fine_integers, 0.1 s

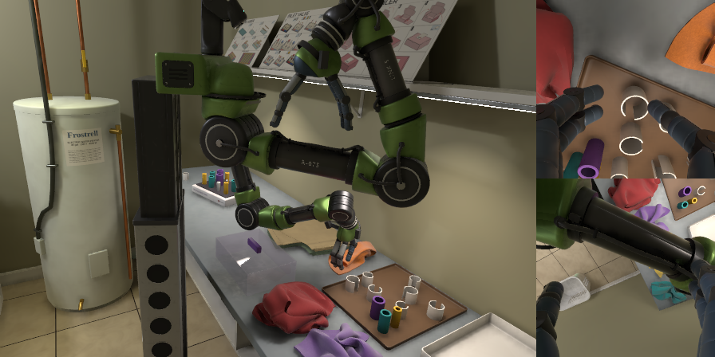R 233 -344 1479, 0 0 -100, 100 0 0, 126, tips 0 -75 146, 12 74 147, -12 74 147. L 476 -36 958, -1 1 -100, 77 63 0, 45, tips 0 32 145, 12 -30 147, -12 -31 147. Base. Camera 37 -1031 1590, 15 94 -32, 99 -15 5
23278,-34440,147942,-22198,-22197,36,12610,0,-7484,14559,1152,7362,14675,-1151,7362,14675,47646,-3609,95779,-13413,-28281,-108,4509,0,3164,14535,1151,-3050,14671,-1151,-3060,14662,0,0,0

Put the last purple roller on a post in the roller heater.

23297,-34429,147938,-22204,-22202,42,12610,0,-7483,14560,1152,7360,14675,-1152,7360,14675,50106,-10150,95298,-14666,-27711,-10,4536,0,3245,14508,1151,-2971,14612,-1151,-3073,14632,4,-4,2
